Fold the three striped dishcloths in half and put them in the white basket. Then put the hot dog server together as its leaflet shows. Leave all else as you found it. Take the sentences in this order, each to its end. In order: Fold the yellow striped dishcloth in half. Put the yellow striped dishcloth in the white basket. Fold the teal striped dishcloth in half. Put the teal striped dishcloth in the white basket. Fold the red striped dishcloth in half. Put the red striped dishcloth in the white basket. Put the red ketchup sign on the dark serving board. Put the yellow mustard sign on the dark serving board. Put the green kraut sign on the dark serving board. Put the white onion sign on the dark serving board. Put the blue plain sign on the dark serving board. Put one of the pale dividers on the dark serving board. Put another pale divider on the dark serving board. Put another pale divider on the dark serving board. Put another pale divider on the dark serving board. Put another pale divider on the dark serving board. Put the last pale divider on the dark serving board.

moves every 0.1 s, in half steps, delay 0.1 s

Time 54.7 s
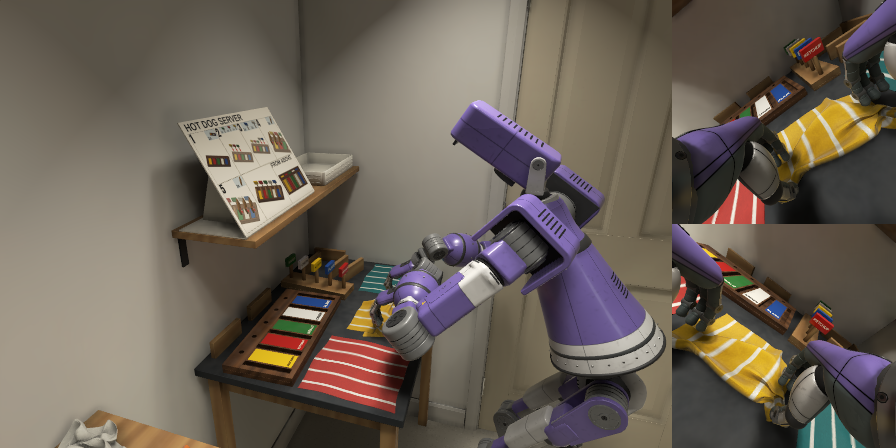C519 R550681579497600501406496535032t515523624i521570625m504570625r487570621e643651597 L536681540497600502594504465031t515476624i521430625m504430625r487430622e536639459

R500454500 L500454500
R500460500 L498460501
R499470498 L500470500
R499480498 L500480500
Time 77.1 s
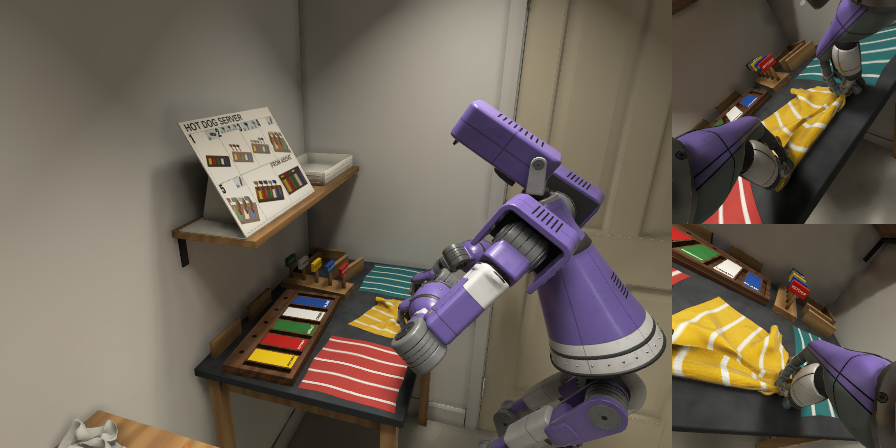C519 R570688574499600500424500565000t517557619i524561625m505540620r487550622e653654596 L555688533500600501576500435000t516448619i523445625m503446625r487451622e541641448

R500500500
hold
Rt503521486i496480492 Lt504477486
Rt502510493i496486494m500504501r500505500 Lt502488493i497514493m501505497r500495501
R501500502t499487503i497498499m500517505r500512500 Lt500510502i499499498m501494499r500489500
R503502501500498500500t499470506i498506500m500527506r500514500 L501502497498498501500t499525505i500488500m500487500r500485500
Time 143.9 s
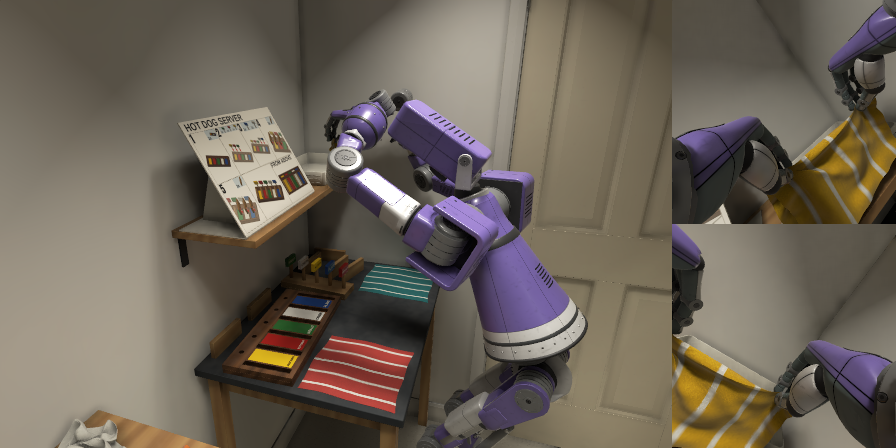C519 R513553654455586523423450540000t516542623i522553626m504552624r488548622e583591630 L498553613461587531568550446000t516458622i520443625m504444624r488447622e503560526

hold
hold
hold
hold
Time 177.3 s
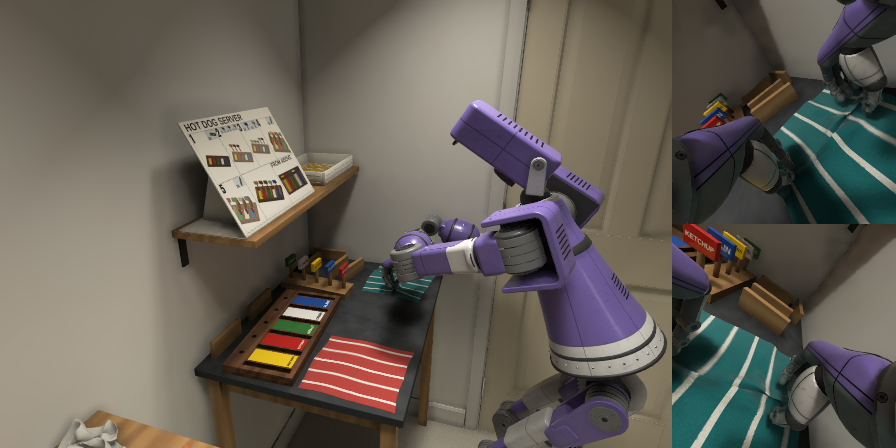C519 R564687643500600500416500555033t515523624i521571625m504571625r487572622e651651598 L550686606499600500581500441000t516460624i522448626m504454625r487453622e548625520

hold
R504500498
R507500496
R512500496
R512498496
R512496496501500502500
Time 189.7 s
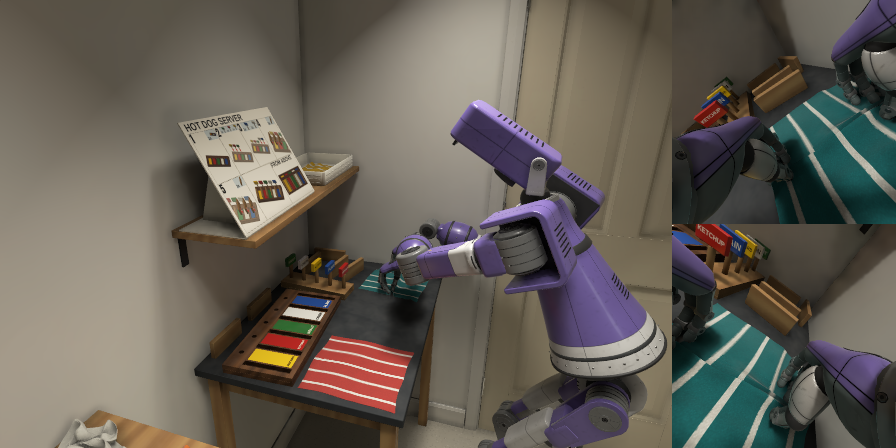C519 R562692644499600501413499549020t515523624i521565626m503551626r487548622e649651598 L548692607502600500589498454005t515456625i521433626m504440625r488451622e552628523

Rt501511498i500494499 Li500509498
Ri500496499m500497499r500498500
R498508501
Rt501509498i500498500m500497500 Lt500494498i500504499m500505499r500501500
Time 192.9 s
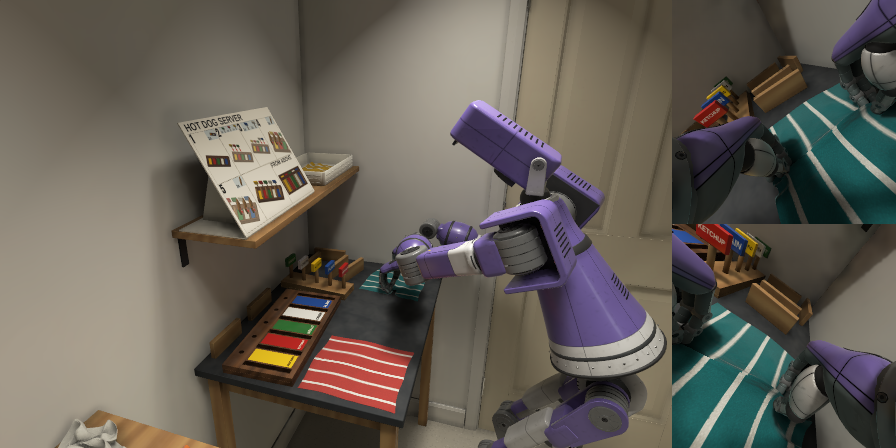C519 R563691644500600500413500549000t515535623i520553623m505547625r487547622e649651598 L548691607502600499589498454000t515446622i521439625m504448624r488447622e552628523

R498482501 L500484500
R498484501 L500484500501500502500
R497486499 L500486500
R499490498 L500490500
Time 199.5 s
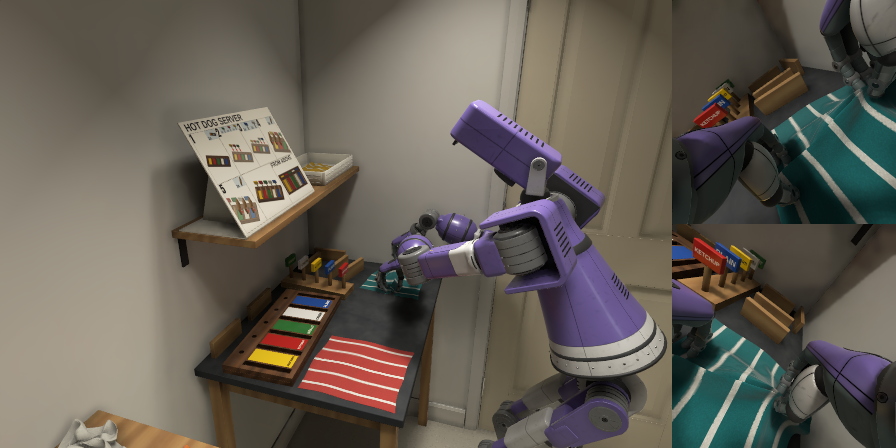C519 R562682644500600500413500549000t515535623i520553623m505547625r487547622e648648600 L547692608500600501589501455033t515479624i521434626m504428625r487444621e554629524

Lt501488498
Lt501492498i500508498m500504499r501500500
Lt500495499i500508498
Li500508498m500502500r500502500
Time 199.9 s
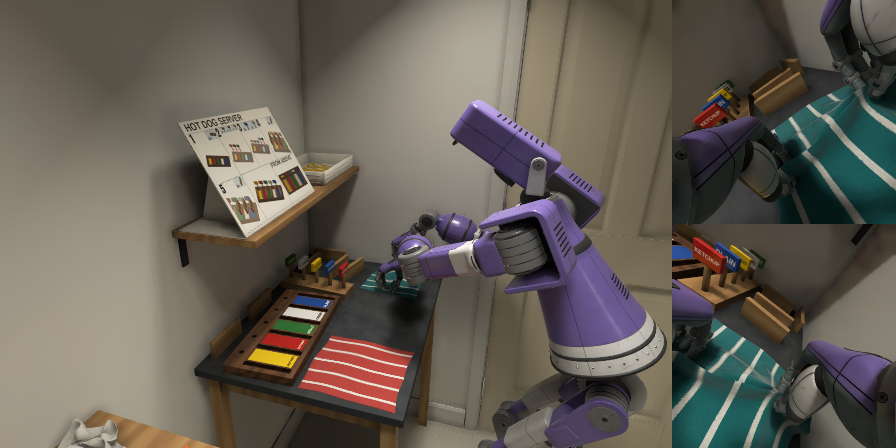C519 R562682644500600500413500549000t515535623i520553623m505547625r487547622e648648600 L547692608500600501589501455017t516467622i521437625m504432624r488438622e554629524

L505508497
Li500507499m500502500r500502500
Lt500498500
L504510498m500502500
L504510498t500498500i499507498m500502500r500502500
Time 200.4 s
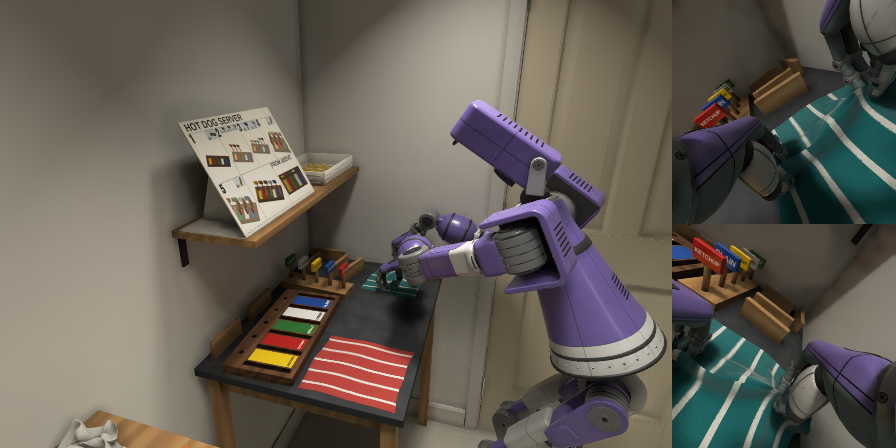C519 R562682644500600500413500549000t515535623i520553623m505547625r487547622e648648600 L547692608499600501589501455013t516464622i521439625m504434624r488441622e554629524

Lt500498500i499507498
L505508497m500502500r500502500
Li500508498
Lt500498499r500502500
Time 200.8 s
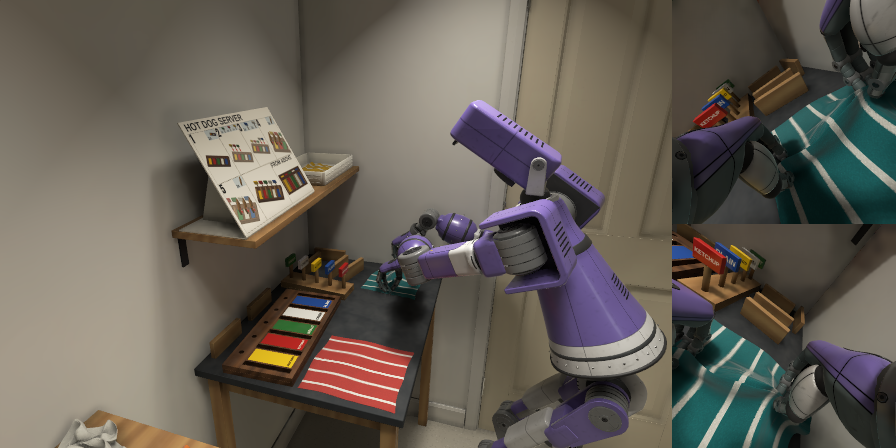C519 R562682644500600500413500549000t515535623i520553623m505547625r487547622e648648600 L547692608499600501589501455008t516462622i520441625m504437624r488443622e554629524

Lm500501500
Lt500498500i500506499m500501500
L504510498
Li500506498m500501500r500501500
L505510497t500498499i500507498m500502500r500502500
Lt500497499
hold
Li499507498m500501500
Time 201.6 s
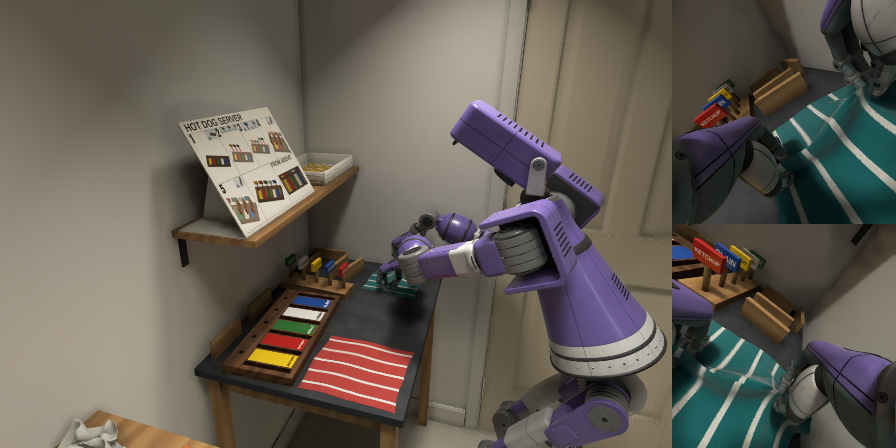C519 R562682644500600500413500549000t515535623i520553623m505547625r487547622e648648600 L547692608499600501589501455003t516460622i521444626m504440624r488446622e554629524

Lt500492498i499510497m500502500r500501500
L505508497t501488496i499513496m500504499
L505506497t501488496i499513495r500501500
Lt501488496i499514495m500504499r500502500
Lt501488495i499515494
Lr500502500
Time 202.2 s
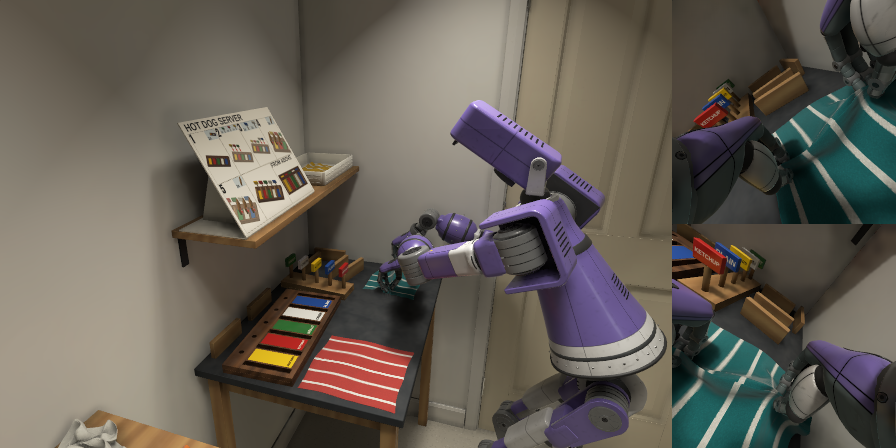C519 R562682644500600500413500549000t515535623i520553623m505547625r487547622e648648600 L547692608500600501589501455000t516458622i522444626m504443624r488448622e554629523

Lt501487495m500503499
L504504500
hold
L503506501m501503499r500501500
Li497515495
hold
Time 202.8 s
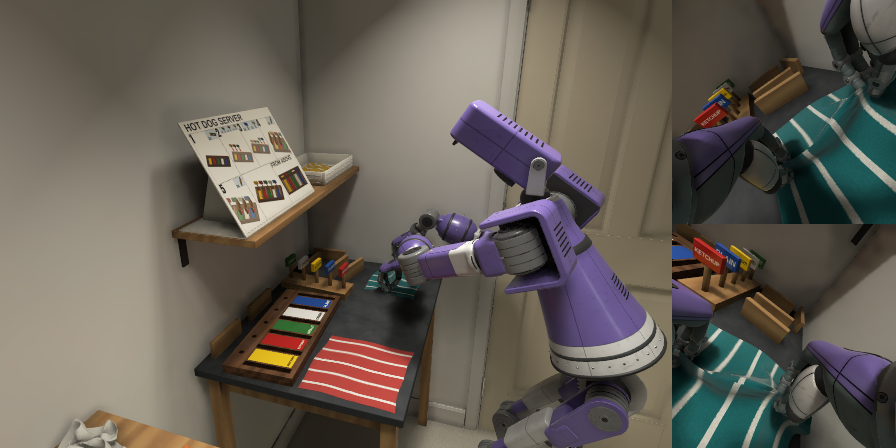C519 R562682644500600500413500549000t515535623i520553623m505547625r487547622e648648600 L547692608500600501589500455000t517458622i522445626m504444624r488450622e554629523

Li498516494m500503499
L501506497t501485494r500501500
Lm500503499
hold
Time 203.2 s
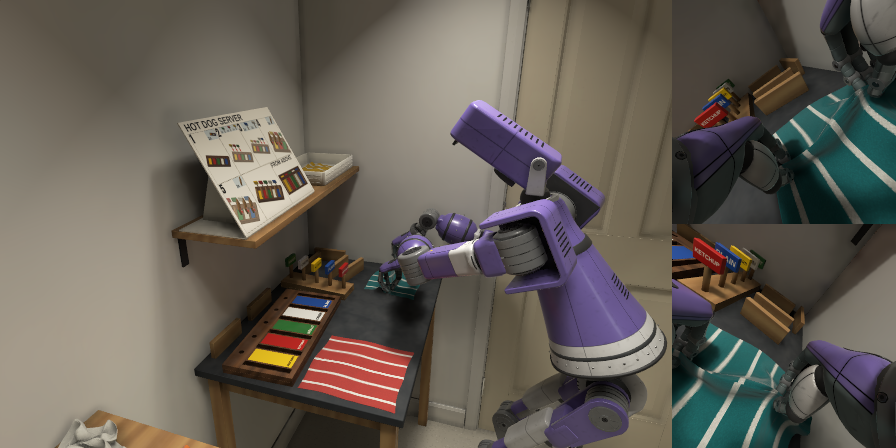C519 R562682644500600500413500549000t515535623i520553623m505547625r487547622e648648600 L547692608500600501589501455000t517458623i523446627m504445624r488451622e554629523

hold
R500498500 L503500501
L503494501
R501494502 L502486499
R498492501 L500478500
R498492501 L500474500
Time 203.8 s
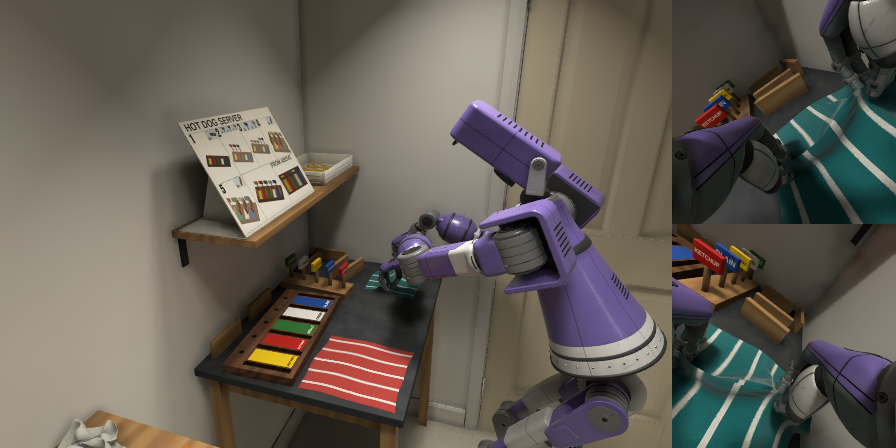C519 R562681644500600500413500549000t515535623i520553623m505547625r487547622e648648601 L547690608500600500589500455000t517458623i523446626m504445624r488451622e553628523

R498492501 L502474499500502500500
R500492500 L500474500
R500492500 L500474500
R500494500 L499476498497500499500
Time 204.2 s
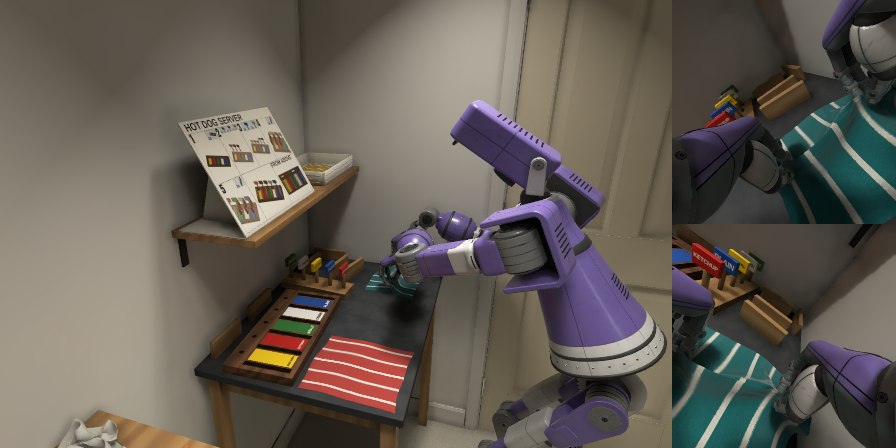C519 R561680644500600500413500549000t515535623i520553623m505547625r487547622e648648601 L548684608500600501589500454000t517458623i523446626m504445624r488451622e551626523

R498494501 L500480500
R500496500 L500486500
R500498500 L500492500
hold
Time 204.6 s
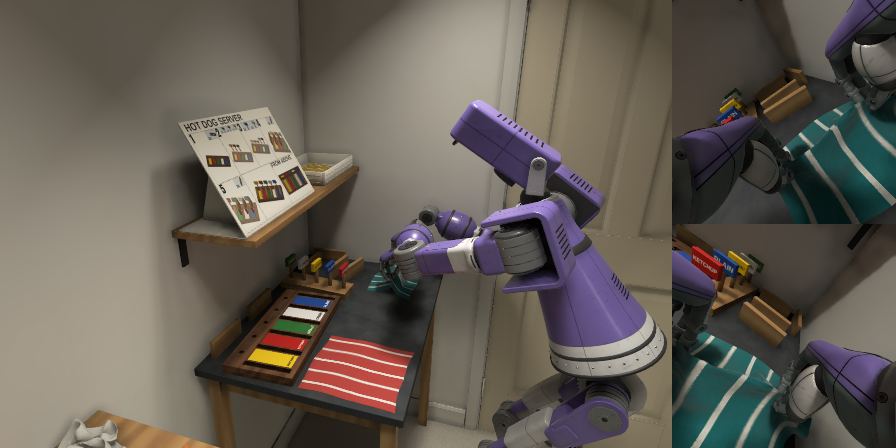C519 R561678644500600500413500549000t515535623i520553623m505547625r487547622e648647601 L548680608500600499589499454000t517458623i523446626m504445624r488451622e550624523

L500498500
R500500500
hold
R500498500 L500498500
R502488499499500503500 L500486500501500502500
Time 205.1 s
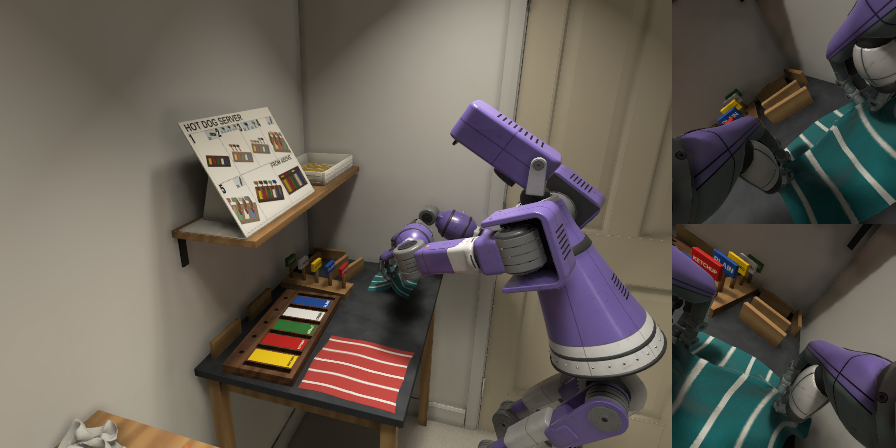C519 R561678644500600500413500549000t515535623i520553623m505547625r487547622e648647601 L548679608500600499589499454000t517458623i523446626m504445624r488451622e550624523

R501474497 L501472497502500504500
R500460496502498504500 L502458495503500505500e484478495
R499450494504498507500 L502446490504500507500
R499444489504498507500 L499438489504500507500
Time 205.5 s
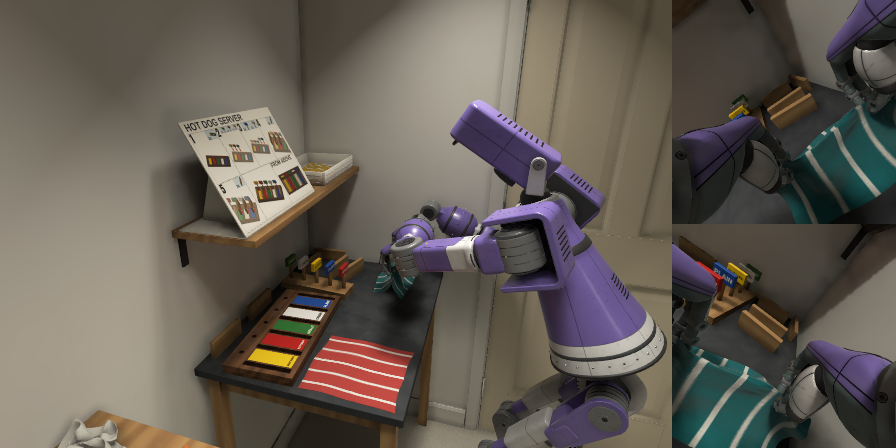C519 R561670643496600502412496548000t515535623i520553623m505547625r487547622e649646602 L548670607496600502589504454000t517458623i523446627m504445624r488451622e547620522

R497440486504498507500 L497436486504500507500
R492438486505498509500 L494436485505500509500
R491438482505498509500 L490438481505500509500e475472486
R486442478505498509500 L487442475505500509500e472470481
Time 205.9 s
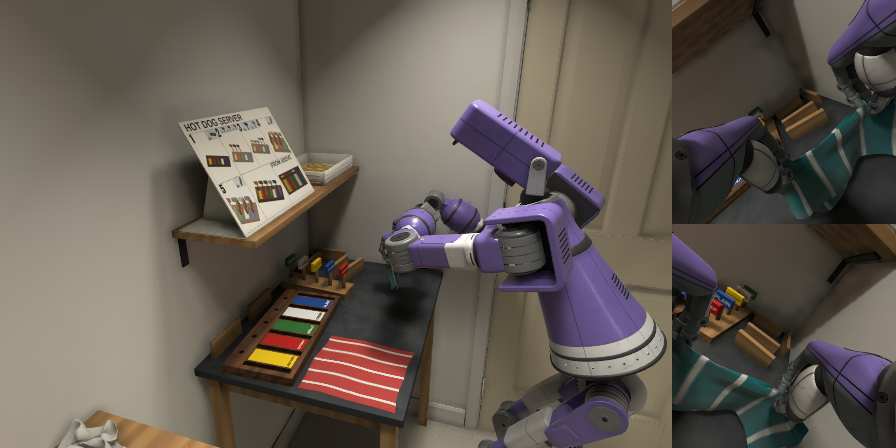C519 R560656640490599505412489546000t515535623i520553623m505547625r487547622e648644604 L546656603490599506588511454000t517458623i523446627m504445624r488451622e542615520

R482442471503498510500 L482442471505502509500
R479440466504498512500 L480442467506502511500
R478444464505498509500 L478444464506502511500
R477444465505496509500 L477444465505504509500
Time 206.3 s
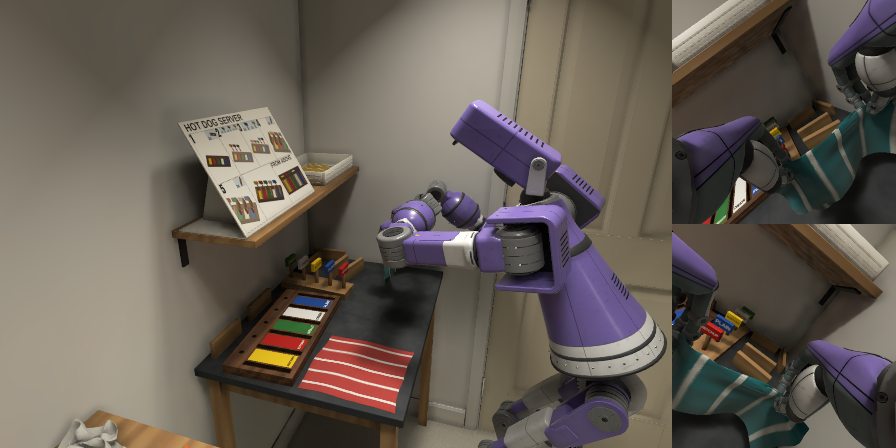C519 R556645634483598508413482545000t515535623i520553623m505547625r487547622e646643604 L542645597483598510587519454000t517458623i523446627m504445624r488451622e537611515

R479442468505498509500 L478442467502504508500
R479440470504498507500 L479440468502502508500e476466472
R479438470504498507500 L480438472504502507500e479464473
R478438471504498507500 L479440473503502505500e480468472
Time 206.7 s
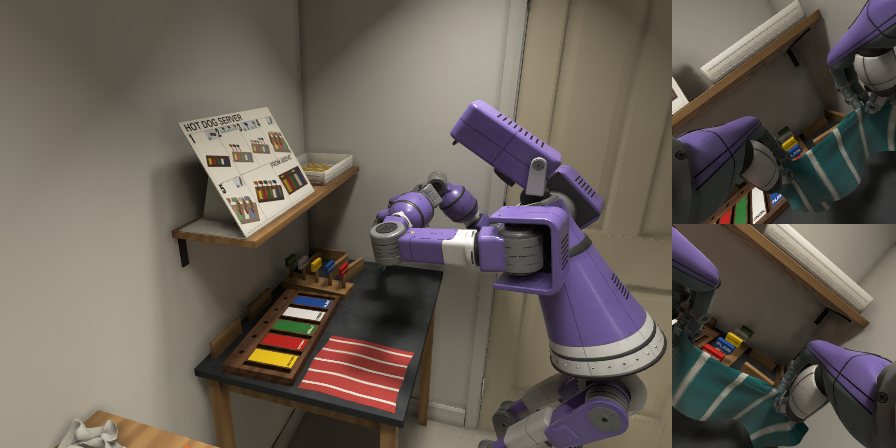C519 R550631627477597511413474542000t515535623i520553623m505547625r487547622e638640605 L537631590477596513584527452000t517458623i523446626m504445624r488451622e530603507

R478436471501498506500 L478440471503502505500e479470470
R479438473501498506500 L478440471503504505500e482470471
R478438476503498505500 L480438475503504505500e485470472
R481436481503500505500 L482434480503502505500e490468478
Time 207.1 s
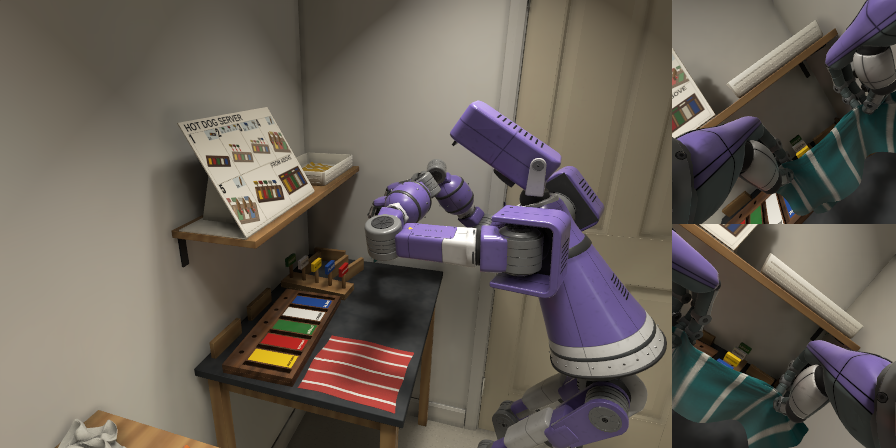C519 R545617621472595512414469541000t515535623i520553623m505547625r487547622e630634606 L532617584474595517581531451000t516458623i523446626m504445624r488451622e526597501

R486438487503500505500 L484438483503502505500e493468483
R492436493503500505500 L489436492503504505500
R495436498503500505500 L495436498503504505500
R499434503504500507500 L499434503503504505500
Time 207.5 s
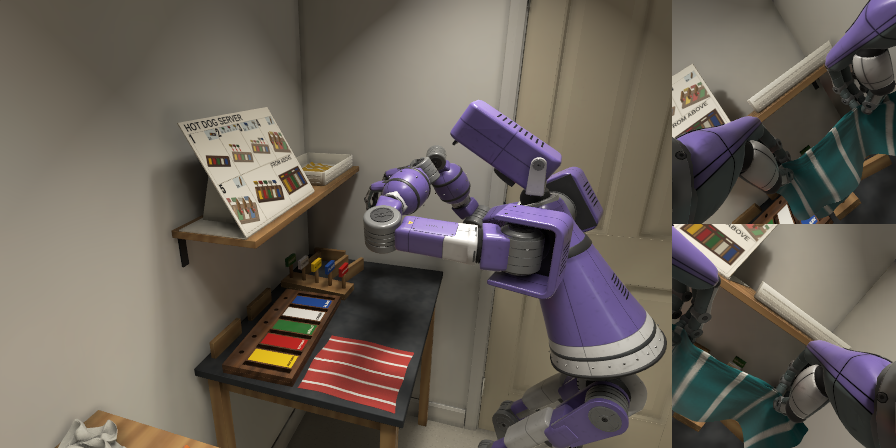C519 R543603619469594515415465540000t515535623i520553623m505547625r487547622e623626608 L529603582470594519579535450000t516458623i523446626m504446624r488451622e526590498

R502432508504500507500 L504432507504504507500
R507432512504500507500 L504432512504504507500
R508430514502502508500 L506430515506504506500e510460510
R508434519502502508500 L508434516506504506500e511456508
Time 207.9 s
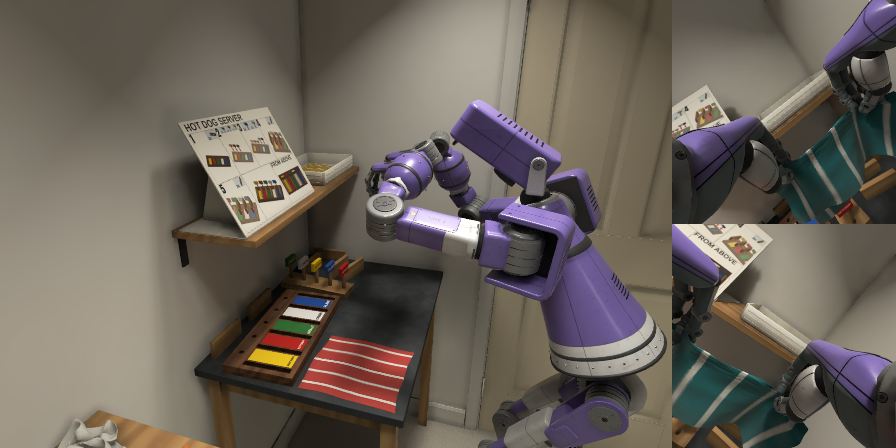C519 R544588621464592517418460540000t515535623i520553623m505547625r487547622e620617610 L530588584467591523576540448000t516458623i523446626m504446624r488451622e527582501

R508432519504502507500 L509432518506504506500e514460513
R510436519504502507500i500494498e496478505 L509434518504504507500e516466517
R511436521503502505500e495456507 L510436519504504507500e517466516
R510438522502502504500 L511438521503504505500
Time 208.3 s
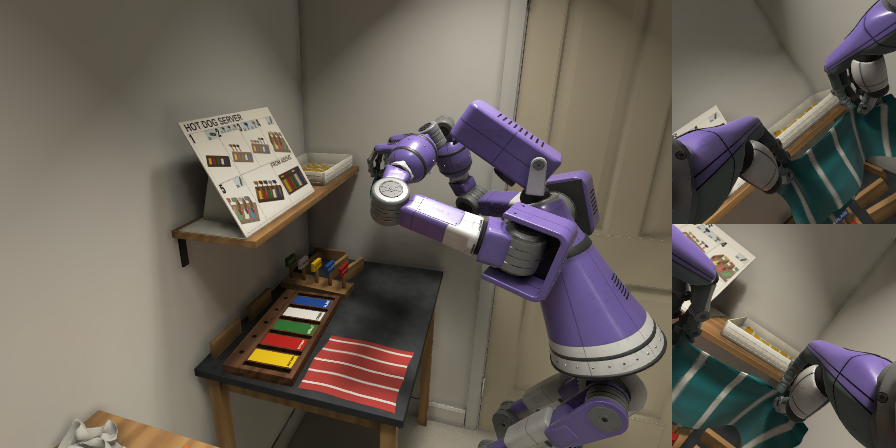C519 R545573626459589519420455540000t516535623i520553623m505547625r487547622e618608611 L532574588463589527572545448000t516458623i523446626m504446624r488451622e531574504

R511436526503502505500 L511436524505504504500
R513442529503500505500t502517494 L513442529505504504500e527450513
R515442533503500505500 L514444531e532446513
R514448531502502504500 L515448528504502503500e530462518
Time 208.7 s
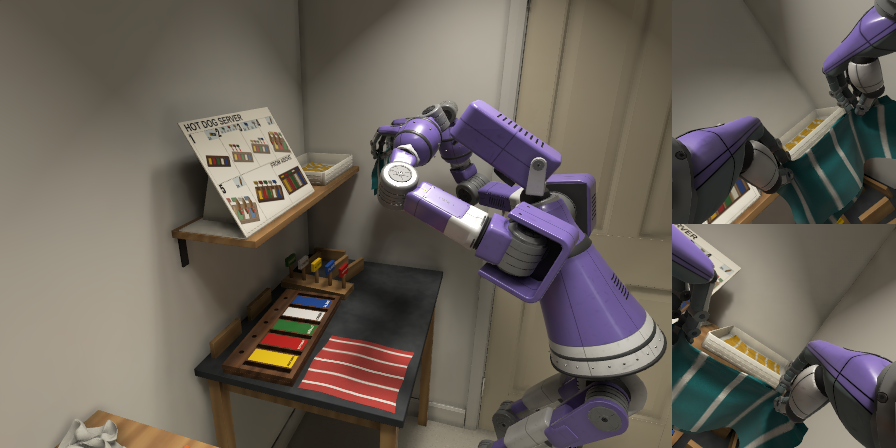C519 R548562631457588521422452539000t516536623i520553623m505547625r487547622e618600612 L534562594461587529570548447000t516458623i523446626m504446624r488451622e535566507

R512458527502502504500 L514458526e526476520
R509472520 L509470520501502502500e521482514
R506480515 L505480513501502502500
R504490507 L503490505
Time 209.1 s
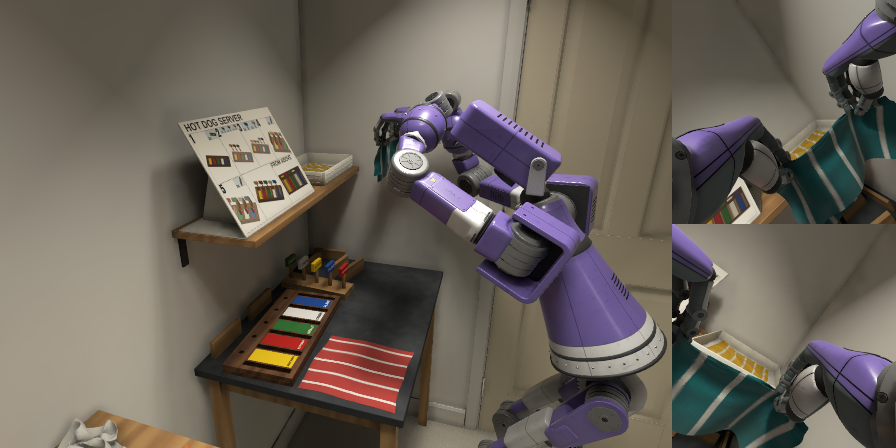C519 R550553637455587522423450540000t516536623i520553624m505548625r487547622e619591613 L537553599461587531568550446000t516458623i523446626m504446624r488451622e542559511

hold
hold
hold
hold
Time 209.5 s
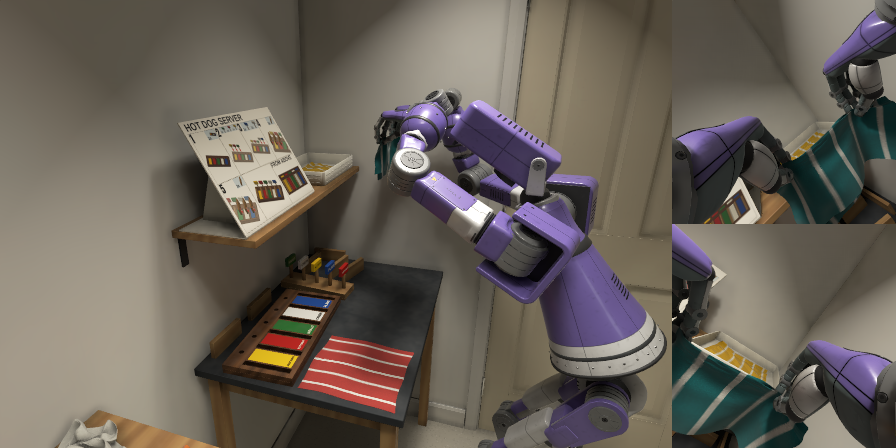C519 R551552637455587522423450540000t516536623i520553624m505548625r487547622e619591613 L537553599461586531568550446000t516458623i523446626m504446624r488451622e542559511

hold
hold
hold
hold
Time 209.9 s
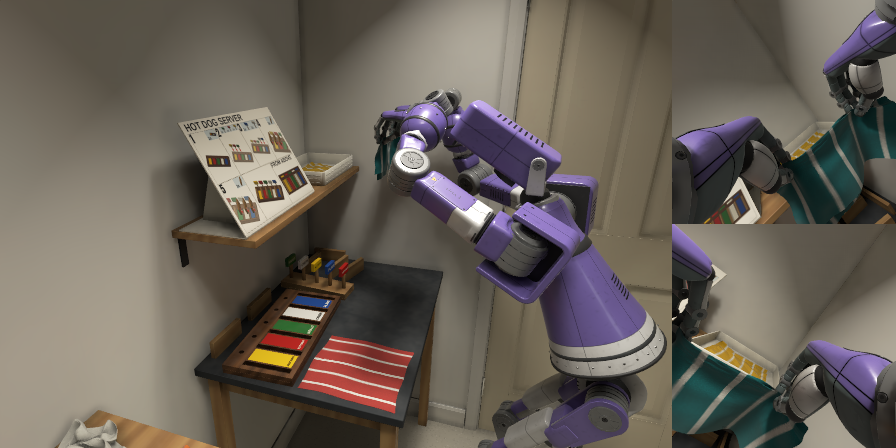C519 R551552637455587522423450540000t516536623i520553624m505548625r487547622e619591613 L537553599461586531568550447000t516458623i523446626m504446624r488451622e542559511

hold
hold
hold
hold
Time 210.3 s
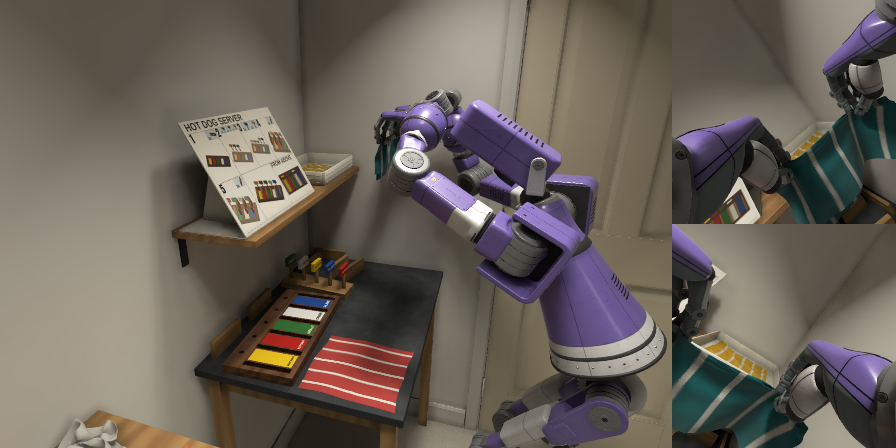C519 R551552637455587522423450540000t516536623i520553624m505548625r487547622e619591613 L537553599461586531568550447000t516458623i523446626m504446624r488451622e542559511

hold
B502500500
B511503500
B525507500
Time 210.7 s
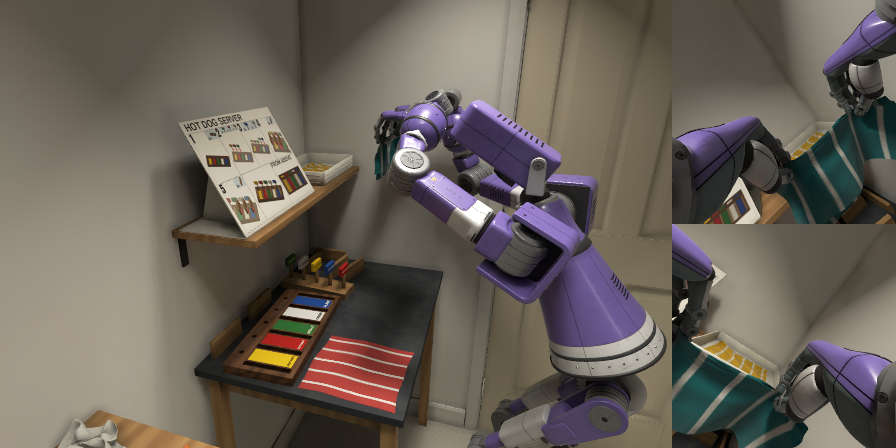C519 R550552637455586522423450540000t516536623i520553624m505548625r487547622e618591614 L537552600460586531568551447000t516458623i523446626m504446624r488451622e540559512

B538510500
L485506506 B549512500
B555514499
B554514499
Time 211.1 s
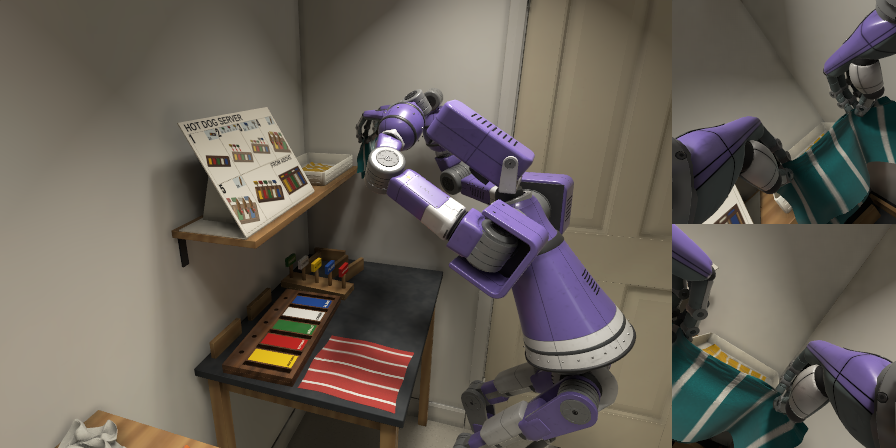C519 R530553646455587522423450540000t516536623i520553624m505548625r487547622e599591622 L517553608461586531568550446000t516458623i523446626m504446624r488451622e522559520

B548513500
B538510500
B523506500
B508502500
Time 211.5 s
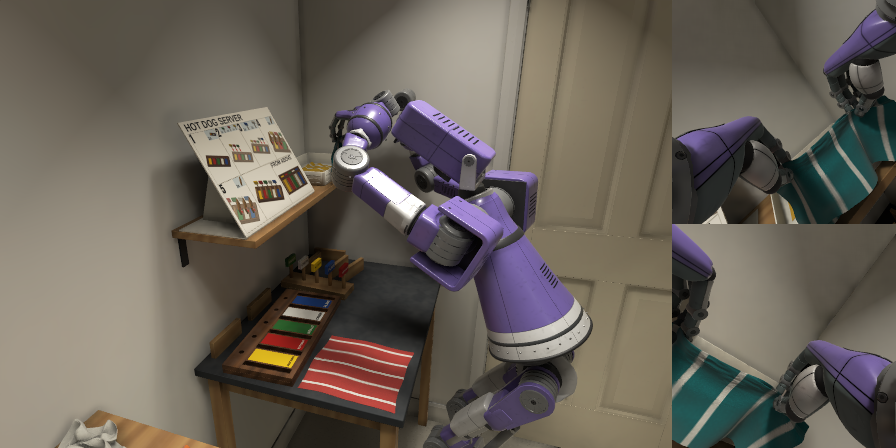C519 R513553653456587522423451540000t516536623i520553624m505548625r487547622e583591629 L499553616461587531568550446000t516458623i523446626m504446624r488451622e506559527

hold
hold
hold
hold
